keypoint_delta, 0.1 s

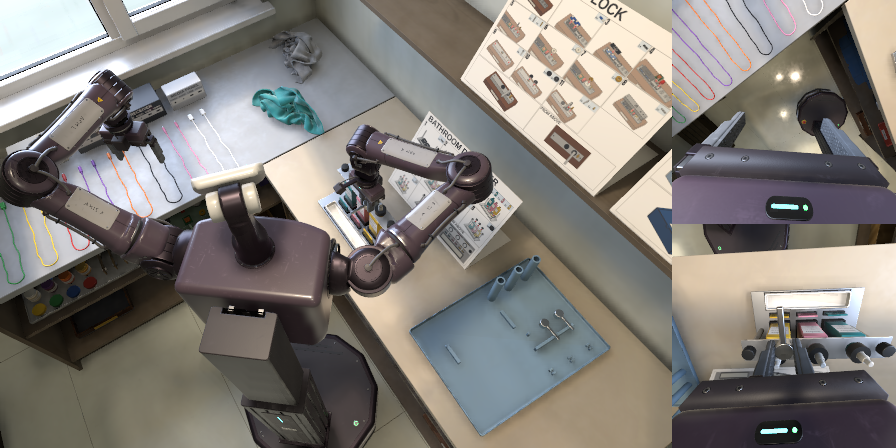R 18 1210 795, 0 100 -1, -56 1 83, 24. L -605 1012 848, 0 100 0, 99 0 -13, 110. Base. Camera 2190, -5 86 52, 100 6 0

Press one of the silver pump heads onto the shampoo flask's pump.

R481477557485501522513501483 L500499499500500500500500500
